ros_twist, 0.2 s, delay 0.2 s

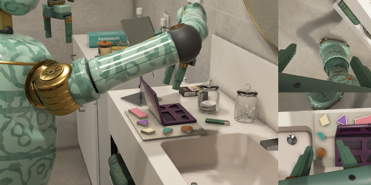R 506 -244 164, -29 12 -95, 35 94 1, 48. L 452 247 243, 0 0 -100, 0 -100 0, 110. Base. Camera -527 -1088 603, 68 65 -33, 69 -73 0

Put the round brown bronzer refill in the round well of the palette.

right_twist: {linear: {x: 0.044, y: -0.070, z: -0.175}, angular: {x: 0.04, y: 0.05, z: -0.34}}
right_gripper: {position: 0.048}
left_twist: {linear: {x: 0.000, y: 0.000, z: 0.000}, angular: {x: 0.00, y: 0.00, z: 0.00}}
left_gripper: {position: 0.110}
cmd_vel: {linear: {x: 0.000, y: 0.000}, angular: {z: 0.00}}
